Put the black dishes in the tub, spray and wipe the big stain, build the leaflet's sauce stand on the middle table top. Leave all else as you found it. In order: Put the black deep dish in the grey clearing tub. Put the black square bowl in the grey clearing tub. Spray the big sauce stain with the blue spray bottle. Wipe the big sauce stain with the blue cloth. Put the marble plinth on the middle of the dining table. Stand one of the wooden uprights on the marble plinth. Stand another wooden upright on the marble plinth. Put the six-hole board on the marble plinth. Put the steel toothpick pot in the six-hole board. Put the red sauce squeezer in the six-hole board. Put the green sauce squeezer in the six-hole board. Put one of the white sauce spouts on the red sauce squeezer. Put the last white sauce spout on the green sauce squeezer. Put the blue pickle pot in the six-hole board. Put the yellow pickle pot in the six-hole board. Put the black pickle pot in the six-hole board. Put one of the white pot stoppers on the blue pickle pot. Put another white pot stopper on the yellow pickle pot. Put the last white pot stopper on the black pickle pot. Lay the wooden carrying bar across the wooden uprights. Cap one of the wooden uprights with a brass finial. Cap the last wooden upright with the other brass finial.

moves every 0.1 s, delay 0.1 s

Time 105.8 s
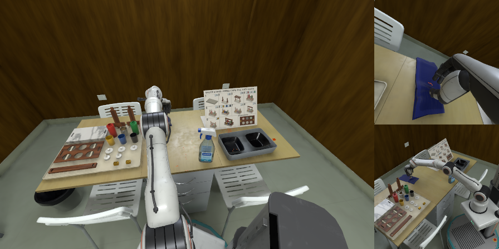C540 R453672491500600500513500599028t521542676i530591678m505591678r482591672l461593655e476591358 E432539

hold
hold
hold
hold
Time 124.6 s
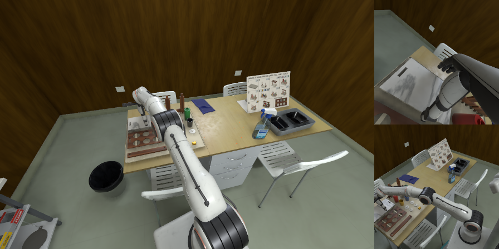C543 R428682467501600499471501596137t521478672i530655673m505656674r482657669l461651643e490593349 E475543

hold
hold
hold
hold
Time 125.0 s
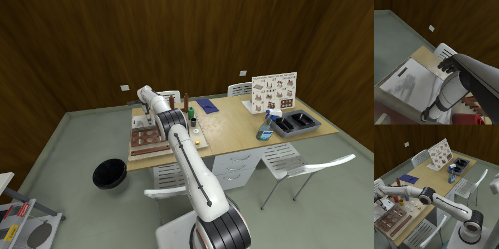C544 R432682468501600499473501596137t521478672i530655673m505656674r482657669l461651643e492593349 E476543

hold
hold
hold
hold
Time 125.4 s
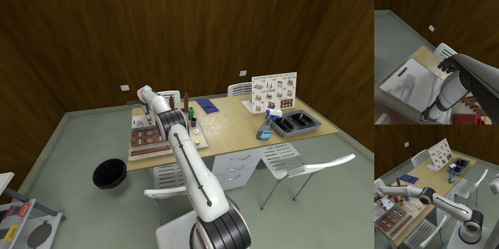C544 R432682469501600499473501596137t521478672i530655673m505656674r482657669l461651643e492593349 E476543

R496498495
R491497492
R493497494500499499500
hold
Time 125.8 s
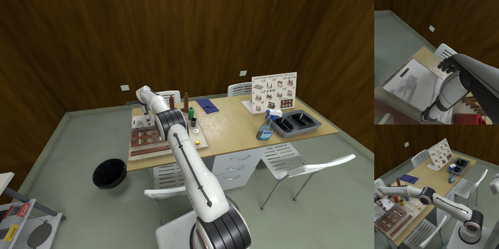C544 R430681467501600499473501596137t521478672i530655673m505656674r482657669l461651643e491592348 E476543

hold
hold
R501499499
hold
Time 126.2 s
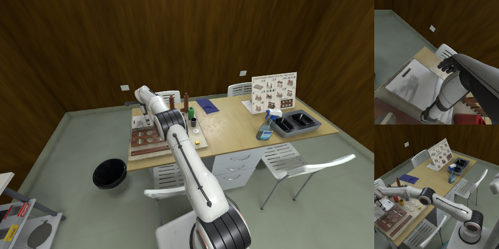C544 R430681467502600499472502596137t521478672i530655673m505656674r482657669l461651643e491593348 E476543

hold
hold
hold
R501498499
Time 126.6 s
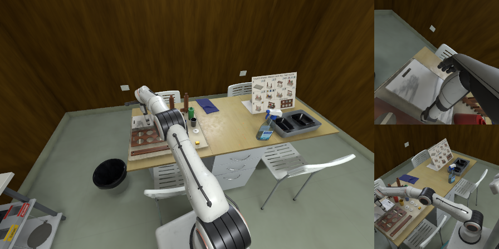C544 R430681467502600499472502596137t521478672i530655673m505656674r482657669l461651643e491593348 E476543

hold
hold
hold
hold
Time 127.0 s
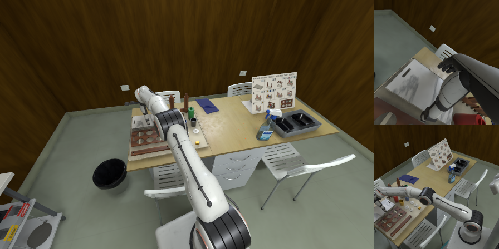C544 R430681466502600499472502596137t521478672i530655673m505656674r482657669l461651643e491593348 E476543

hold
hold
hold
hold
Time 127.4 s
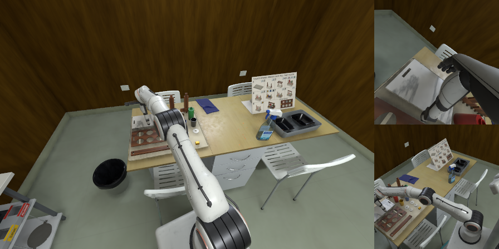C544 R430681466502600499472502596137t521478672i530655673m505656674r482657669l461651643e491593348 E476543

hold
hold
hold
hold
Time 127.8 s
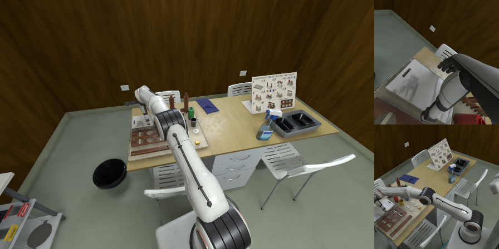C544 R430681466502600499472502596137t521478672i530655673m505656674r482657669l461651643e491593348 E476543

hold
hold
hold
hold
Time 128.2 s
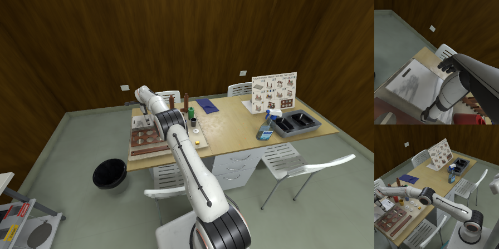C544 R430681466502600499472502596137t521478672i530655673m505656674r482657669l461651643e491593348 E476543

hold
hold
hold
hold
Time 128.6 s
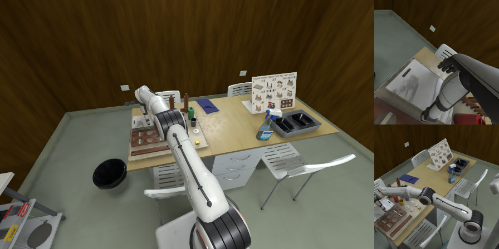C544 R430681466502600499472502596137t521478672i530655673m505656674r482657669l461651643e491593348 E476543

hold
hold
hold
hold
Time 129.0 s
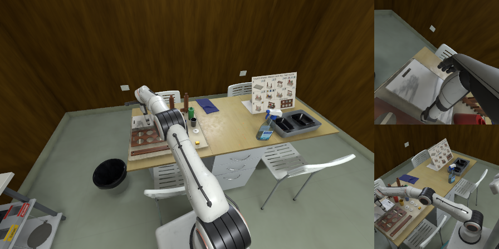C544 R430681466502600499472502596137t521478672i530655673m505656674r482657669l461651643e491593348 E476543

hold
hold
hold
hold
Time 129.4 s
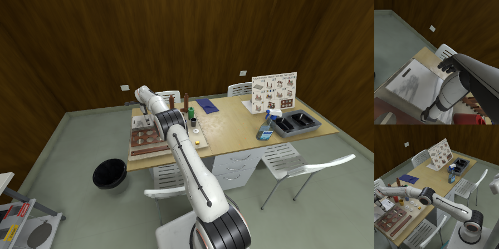C544 R430681466502600499472502596137t521478672i530655673m505656674r482657669l461651643e491593348 E476543

hold
R501501499
R501510500
R501519501
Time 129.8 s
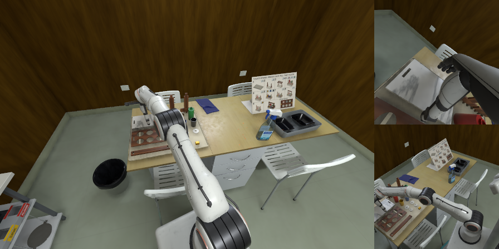C544 R430681466502600499472502596137t521478672i530655673m505656674r482657669l461651643e491593348 E476543

R501521500
R501516498
R502509493
R503503490
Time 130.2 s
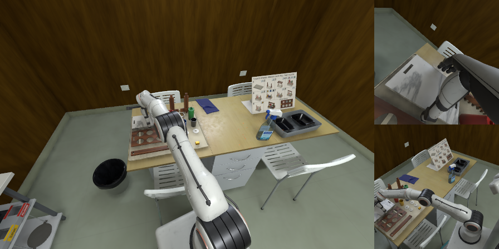C544 R430690466502600499472502596137t521478672i530655673m505656674r482657669l461651643e490597349 E476543

R503500490
R503502492
R502502495
hold
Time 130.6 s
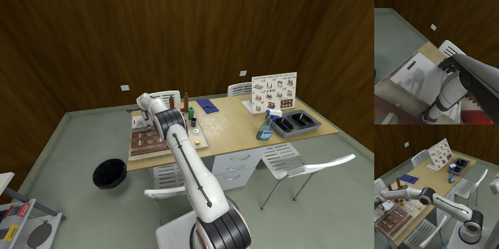C544 R431691463502600500472501596137t521478672i530655673m505657674r482657669l461651643e491592348 E476543

hold
Rm501497501
hold
Ri500499501
